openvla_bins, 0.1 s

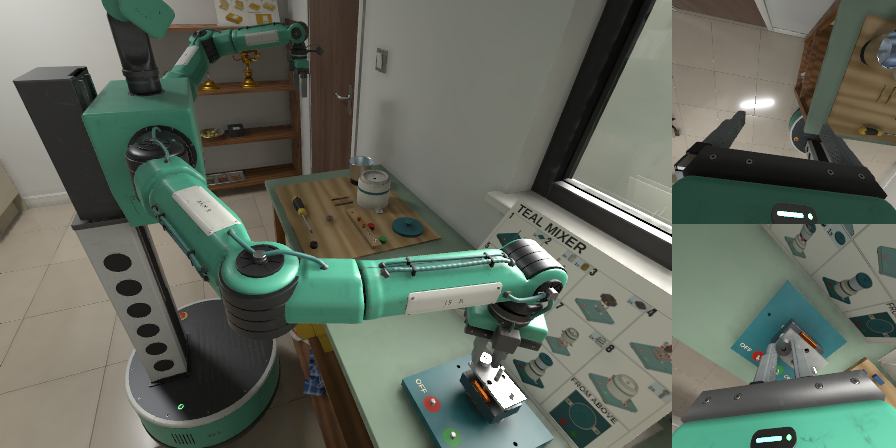R 267 237 596, -4 82 57, 96 19 -21, 22. L -147 -547 1373, -3 82 57, 35 54 -77, 110. Base. Camera 647, 3 -82 -57

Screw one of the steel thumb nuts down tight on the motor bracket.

128 128 128 127 140 137 46 128 128 128 128 128 128 255 128 128 128
